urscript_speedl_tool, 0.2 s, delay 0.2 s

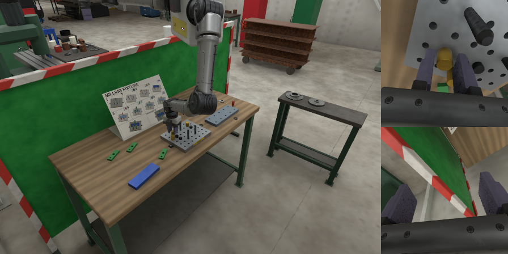R -508 187 1238, 0 100 0, 38 0 -93, 94. L -112 800 1125, -1 100 -1, 89 0 -46, 30. Base. Camera 1739, 0 57 82, 100 1 0

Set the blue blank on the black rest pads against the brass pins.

speedl(in_tool([0.000, 0.000, 0.000, 0.00, 0.00, 0.00]), a=5) # right
rq_move(0) # right
speedl(in_tool([-0.158, 0.012, -0.041, 0.00, 0.00, 0.04]), a=5) # left
rq_move(66) # left
set_base([0.000, 0.000, 0.00])
